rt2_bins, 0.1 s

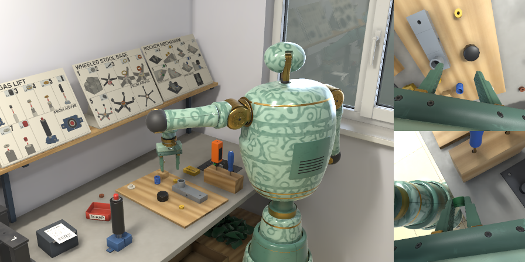R 250 -16 108, -10 53 -84, 98 17 -1, 20. L 305 419 169, 0 0 -100, 18 98 0, 60. Base. Camera -1477 1123 1164, 83 -39 -39, -43 -90 0

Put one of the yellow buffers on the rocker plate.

0 128 128 128 128 128 128 233 128 128 128 128 128 128 116 133 124 125
